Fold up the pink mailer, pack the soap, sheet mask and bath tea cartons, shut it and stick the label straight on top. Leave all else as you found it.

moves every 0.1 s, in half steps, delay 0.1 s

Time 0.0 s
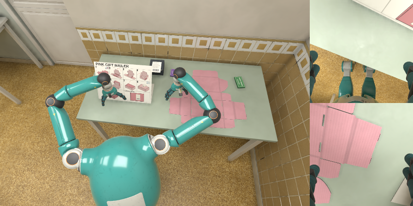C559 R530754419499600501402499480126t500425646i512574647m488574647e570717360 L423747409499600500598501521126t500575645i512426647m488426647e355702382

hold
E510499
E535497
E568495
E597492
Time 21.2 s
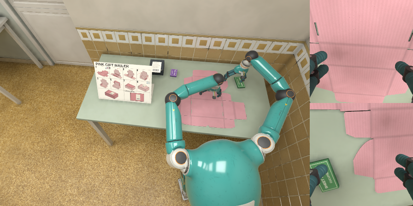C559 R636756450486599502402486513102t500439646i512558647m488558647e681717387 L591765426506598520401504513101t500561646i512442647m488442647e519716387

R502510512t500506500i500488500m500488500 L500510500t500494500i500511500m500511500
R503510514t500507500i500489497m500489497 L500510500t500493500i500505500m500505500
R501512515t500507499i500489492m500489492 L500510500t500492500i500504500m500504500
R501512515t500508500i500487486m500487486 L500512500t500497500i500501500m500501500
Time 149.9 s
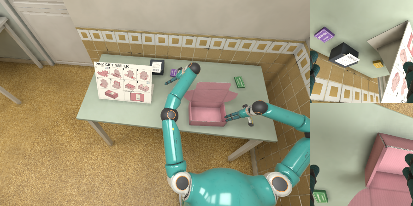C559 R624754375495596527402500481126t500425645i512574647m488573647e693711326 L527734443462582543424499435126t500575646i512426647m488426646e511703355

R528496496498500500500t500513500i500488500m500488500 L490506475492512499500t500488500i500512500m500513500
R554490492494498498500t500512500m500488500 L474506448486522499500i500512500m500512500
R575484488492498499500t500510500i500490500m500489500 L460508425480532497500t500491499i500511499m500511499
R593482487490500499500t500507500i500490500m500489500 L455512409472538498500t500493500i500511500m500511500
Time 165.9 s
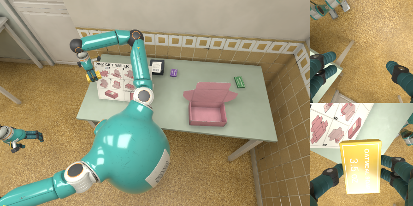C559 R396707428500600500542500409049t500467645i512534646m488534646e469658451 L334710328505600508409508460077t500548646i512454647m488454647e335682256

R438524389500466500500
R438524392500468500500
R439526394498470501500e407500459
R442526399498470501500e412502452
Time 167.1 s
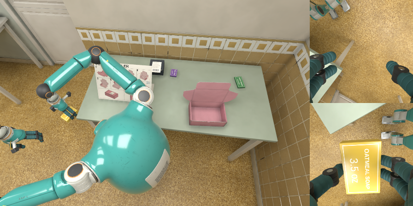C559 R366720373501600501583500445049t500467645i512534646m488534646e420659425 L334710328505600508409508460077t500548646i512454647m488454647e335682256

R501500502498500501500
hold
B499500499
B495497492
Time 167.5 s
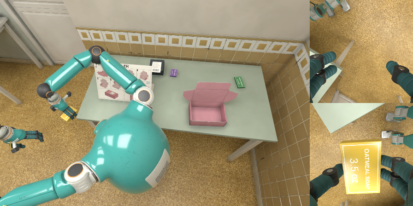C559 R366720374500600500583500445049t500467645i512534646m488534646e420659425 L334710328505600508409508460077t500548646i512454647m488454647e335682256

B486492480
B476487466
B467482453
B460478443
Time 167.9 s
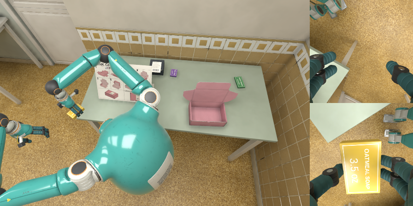C559 R375721378500600500580499440049t500467645i512534646m488534646e433659426 L340710335506600507406508466077t500548646i512454647m488454647e337682262

B454476435
B450475430
B449474428
B450475429
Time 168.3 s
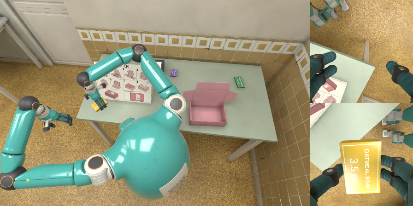C559 R414720389500600500565500424049t500467645i512534646m488534646e475659424 L370710355507600506401508487077t500548646i512454647m488454647e349682282

B454477434
B459479441
R494500499501500498500 B466482451
B474486462
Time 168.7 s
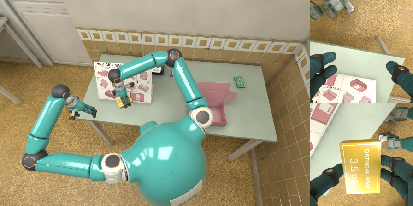C559 R450720391500600500549500413049t500467645i512534646m488534646e517659414 L400710366508600504401508507077t500548646i512454647m488454647e365682300

B483491475
B493496489
B499497496
B499494492
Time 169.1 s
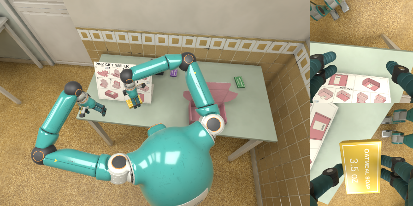C559 R461720390500600500543500410049t500467645i512534646m488534646e533659406 L410710368508600504401507513077t500548646i512454647m488454647e373682306

B496488484
B494483477
B492478471
B490474465
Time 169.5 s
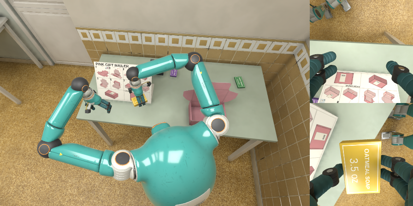C559 R471720394500600500538500407049t500467645i512534646m488534646e542659406 L419710375509600504402508519077t500548646i512454647m488454647e378682312

B489472461
B488469457
R502498499 B487467454
B486465451
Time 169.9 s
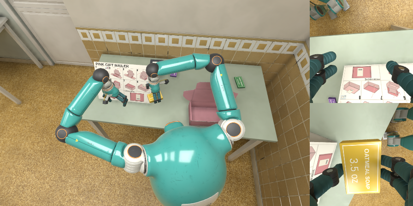C559 R496720398500600500526500403049t500467645i512534646m488534646e567659402 L442710386509600502405508531077t500548646i512454647m488454647e393682328

B486465450
B486465450
B487465452
B487467454
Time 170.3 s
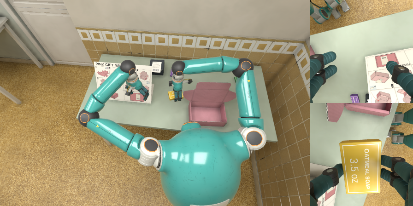C559 R528720399500600500511500401049t500467645i512534646m488534646e598659392 L473710395509600501411508545077t500548646i512454647m488454647e414682346

B488469456
B489471460
B491475465
B492479470
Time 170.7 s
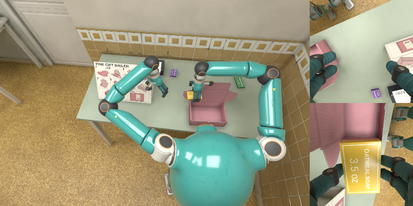C559 R555720396500600500498500400049t500467645i512534646m488534646e625659379 L499710400509600500418508556077t500548646i512454647m488454647e436682359

B494483476
B495487483
B497492490
hold
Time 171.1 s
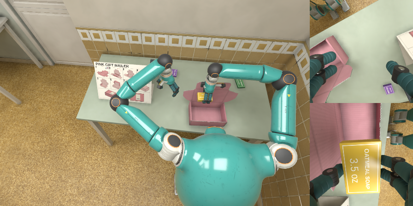C559 R568720394500600500491500400049t500467645i512534646m488534646e638659371 L513710401509600499421508561077t500548646i512454647m488454647e449682365

hold
hold
R500506500e503518510 L500508502
R502520502498500500500e507556527 L502520502498500500500e502530516
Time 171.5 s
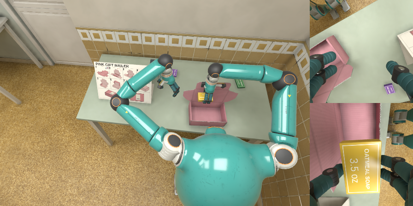C559 R568720394500600500491500400049t500467645i512534646m488534646e639659370 L513710401509600499422508562077t500548646i512454647m488454647e450682365

R502538502496500500500e509588543 L502536504496500500500e503554526
R498546502e510598545 L500546504e502564528
R498550502e506600544 L498550500e499568524
R500548498500500500500e501598538 L498548498500500500500e499566520
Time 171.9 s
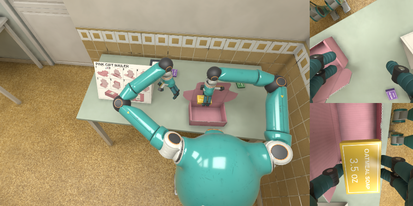C559 R568730394500600498491498400049t500467645i512534646m488534646e641676378 L514720402509600497422509561077t500548646i512454647m488454647e450692370

R499542496e498586531 L500544498e500560518
R500538498e497572525 L500538498e502554516
R500536500e495566521 L500536498e502552516
R500538500e494568519 L500540498e502550514
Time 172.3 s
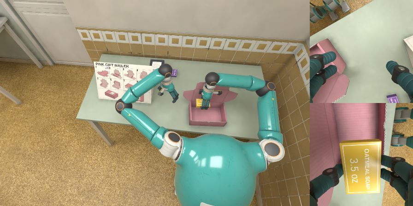C559 R569740394500600498491498400049t500467645i512534646m488534646e641695385 L513730401509600497422509561077t500548646i512454647m488454647e450706374

R500534500502500500500e494560517 L500536500502500500500e499544510
R500536500e494560515 L500536500e499540506
R500536498e492564515 L500538498e499542506
R498540498e492564513 L500540498e499542506
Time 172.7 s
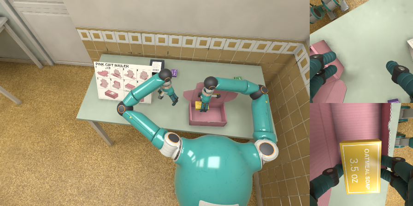C559 R569748394500600499491499400049t500467645i512534646m488534646e640710389 L513738401509600498422508561077t500548646i512454647m488454647e450717376

R498534500502500500500e491554511 L500534500e499536504
R500534500e491556511 L500534500502500500500e499536504
R500532498e491558511 L500532498e501540506
R500524498e489548509 L500524498e503534508
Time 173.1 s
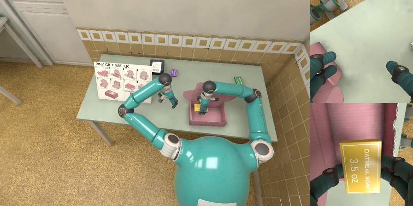C559 R568755394500600499491499400049t500467645i512534646m488534646e639723392 L514745401509600499422508562077t500548646i512454647m488454647e449725377

Re489530505
R500500500502500500500
hold
hold
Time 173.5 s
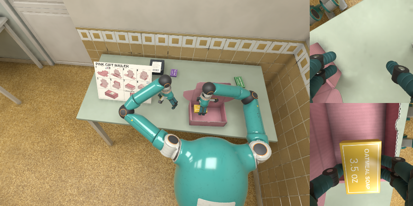C559 R568758394500600500491500400049t500467645i512534646m488534646e637730393 L513748401509600499422508562077t500548646i512454647m488454647e449729377

hold
hold
Re504492499
Re511464495
R500500500e519446492
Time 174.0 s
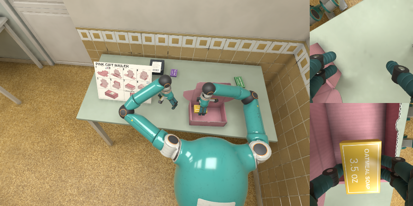C559 R568758393500600500491500400049t500467645i512534646m488534646e637729393 L513748401509600499422508562077t500548646i512454647m488454647e449730377

Re521444487
Re516444486 Le502508502
Re510454487
hold
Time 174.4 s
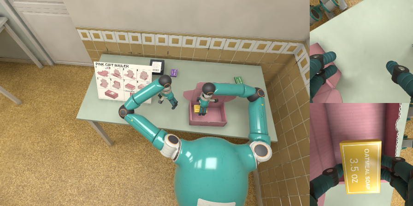C559 R568758393500600500491500400049t500467645i512534646m488534646e641717390 L513748401509600499422508562077t500548646i512454647m488454647e449730377

hold
hold
hold
R503530508498498500500
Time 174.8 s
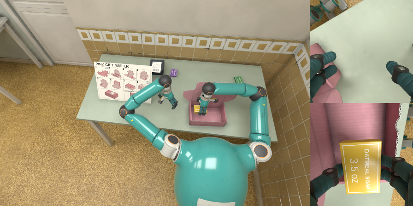C559 R568758393500600500491500400049t500467645i512534646m488534646e642715390 L513748401509600499422508562077t500548646i512454647m488454647e450730378

R506562515
R505580511
R502584504e507540505
R500576500
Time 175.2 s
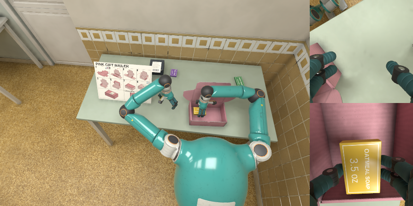C559 R569770396500600499491499400049t500467645i512534646m488534646e643722391 L514748401509600499422508562077t500548646i512454647m488454647e450730378

R500564500
R500546498
R502526500
R500510500
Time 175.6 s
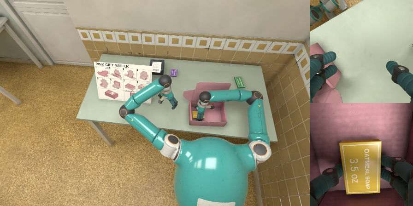C559 R569785396500600499491499400049t500467645i512534646m488534646e644729392 L514748401509600499422508562077t500548646i512454647m488454647e450730378

R500504500t500515496i500487497m500488498
Rt500505499i500496499m500496499
Rt500499500i500501500m500501500
Rt500498500i500502500m500502500
Rt500497500i500503500m500503500
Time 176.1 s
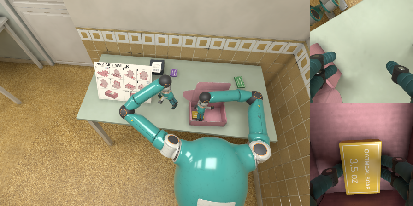C559 R569785396500600500491500400052t500465645i512535646m488535646e644730392 L514748401509600499422508562077t500548646i512454647m488454647e450730378

Rt500496500i500504500m500504500
Rt500495500i500504500m500505500
Ri500502500m500505500
Rt500498500m500505500
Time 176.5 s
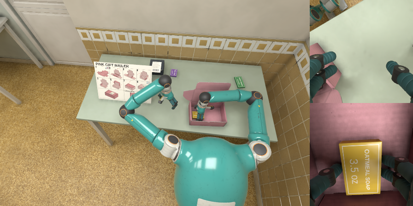C559 R569786396500600499491499400060t500461645i512539646m488538646e644730392 L513748401509600499422508562077t500548646i512454647m488454647e450730378

hold
hold
Rm500501501
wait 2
R500480500
R500456500
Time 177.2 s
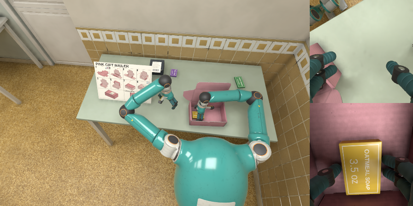C559 R569785396500600499491499400063t500460645i512539646m488541647e644730392 L514748401509600499422508562077t500548646i512454647m488454647e450730378

R500428502m500498500
R500410502t500495500i500505500m500502499
R500406500t500489500i500511500m500508499e491444491
R507416495500502500500e498446488
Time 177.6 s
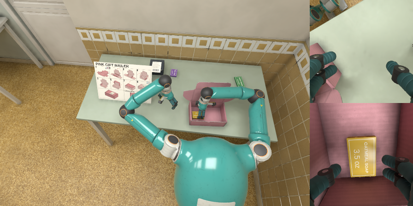C559 R569771396500600500492500400064t500459645i512540646m488541647e644723391 L514748401509600499422508562077t500548646i512454647m488454647e450730378

R532436480502510500500m500506500
R562456464504518499500
R588466449506526499500
R609474440506532499500
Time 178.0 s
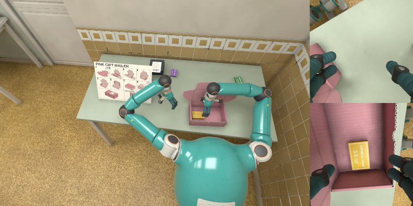C559 R576756391500600501484501401083t500449645i512549646m488549646e650713387 L513748401509600499422508562077t500548646i512454647m488454647e450730378

R619480441504534501500e618484433
R620486448504536501500e620486416
R615492467504534501500e610496410
R607498486504530501500e599508407
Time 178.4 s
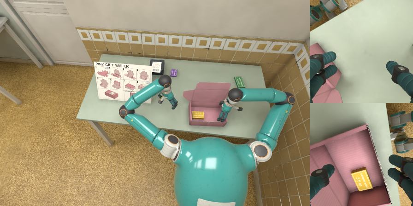C559 R602751379499600507460506409083t500449645i512550646m488549646e675710373 L514748401510600499422508562077t500548646i512454647m488454647e450730378

R608500507502528502500e586514402
R610500524502528502500
R614500540504530501500
R617500552506530501500
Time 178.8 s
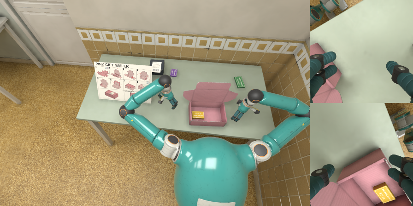C559 R626751380499599510440507420083t500449645i512550646m488549646e695712351 L514748401510600499422508562077t500548646i512454647m488454647e450730378

R615500562506528503500
R608500571504528503500
R595502579506528503500
R581502584506528501500
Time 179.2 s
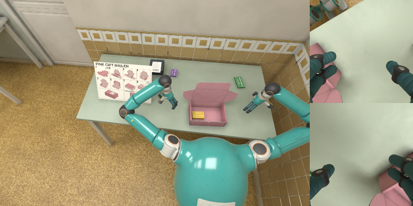C559 R651751394498599514424508436083t500449645i512550646m488549646e703716336 L514748401510600499422508562077t500548646i512454647m488454647e450730378

R563500587506528501500e493502525
R543502587506528503500e489504538
R522508592508528503500
R507518600508530503500
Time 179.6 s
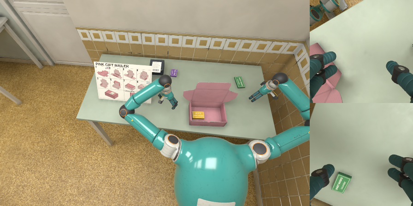C559 R666751412499598518412507454083t500449645i512550646m488549646e701717340 L514748401509600499422508562077t500548646i512454647m488454647e450730378

R498530611509532505500
R493542620509532507500
R491550620507530507500e452526583
R488552614507528507500e447524577
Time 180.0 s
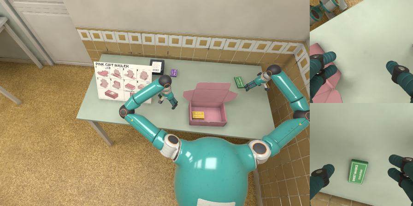C559 R667756433499598522404505473083t500449645i512550646m488549646e695722356 L513748401509600499422508562077t500548646i512454647m488454647e450730378

R488544598509524505500e450522567
R490534578506520503500e454516550
R492520545504512501500
hold
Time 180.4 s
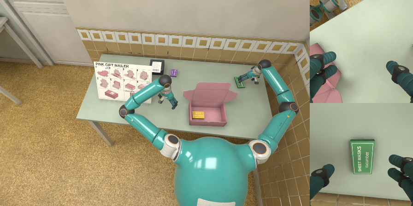C559 R666767457499597526400500495083t500449645i512550646m488549646e684726371 L514748401509600499422508562077t500548646i512454647m488454647e450730378

hold
hold
R499538524
R498574545t500504500i500496500m500496500
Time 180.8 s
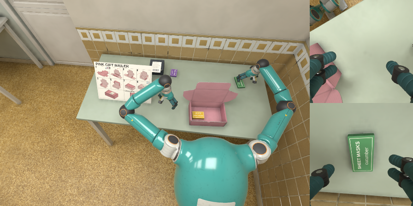C559 R665767459500596527400500497083t500449645i512550646m488549646e682726372 L514748401509600499422508562077t500548646i512454647m488454647e450730378

R497580539500498500500t500508500i500495500
R499562522t500505500
R500540512t500510500i500490500m500490500 L500500498
R499522506i500487500m500488500
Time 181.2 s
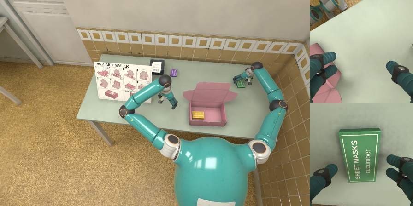C559 R665781466499596527400500496075t500454645i512546646m488546646e677734377 L513748401509600499422508562077t500548646i512454647m488454647e450730378

R500510502t500508500i500488500m500488500
Rt500501500i500499500m500499500
Rt500508499i500494500m500495499
Rt500515497i500489498m500490498
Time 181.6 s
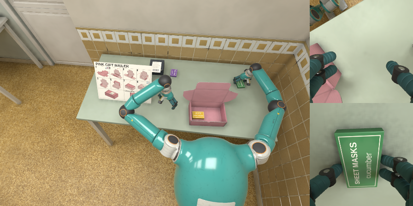C559 R664785467499596527400500496057t500462645i512536646m488535647e677735378 L513748401509600499422508562077t500548646i512454647m488454647e450730378

Rt500521495i500484497m500485497
Rt500518496
Rt500519495i500482497m500484497
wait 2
R502476500
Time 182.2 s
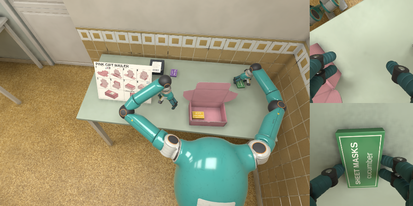C559 R664785467499596527400500496052t500466645i512535646m488534646e677735378 L513748401509600499422508562077t500548646i512454647m488454647e450730378

R502448500
R497428494500498500500
R496422486500494500500t500519496i500480496m500490499e503458494
R494414470498488498500
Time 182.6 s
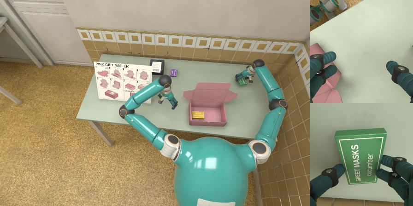C559 R665776467499596527400500496049t500467645i512535646m488530645e676731378 L513748401509600499422508562077t500548646i512454647m488454647e450730378

R492408451496480499500
R490404435496474499500
R486402423496470499500
R483406413494464499500
